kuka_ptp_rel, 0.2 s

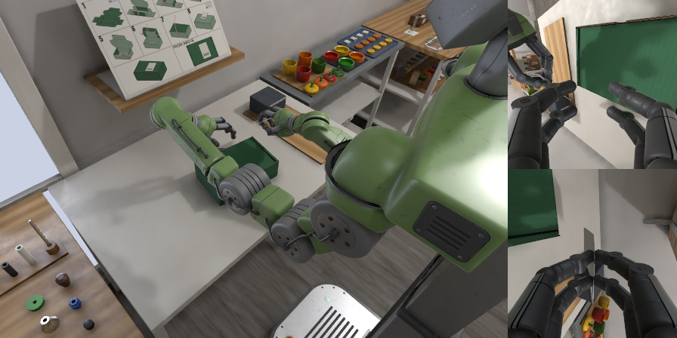R joints -12 -39 70 79 -5 -59 37, 608 -156 964, 88 -9 -47, 46 -4 88, 0, tips 18 -3 146, 18 8 146, -18 7 146, -18 -5 145. L joints 1 30 43 34 99 -138 -31, 615 34 979, -10 -68 -72, 9 72 -69, 40, tips 18 28 147, 18 -28 147, -18 -28 147, -18 28 147. Torso joints 683. Base. Camera -22 551 1703, 48 -50 -72, -70 -71 3

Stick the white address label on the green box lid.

R: PTP_REL {A1 -9.16, A2 -0.97, A3 0.22, A4 1.49, A5 -7.53, A6 -5.95, A7 12.27}
L: PTP_REL {A1 0.00, A2 0.06, A3 -0.06, A4 -0.03, A5 -0.02, A6 0.02, A7 -0.03}
L: GRIP(40.0)
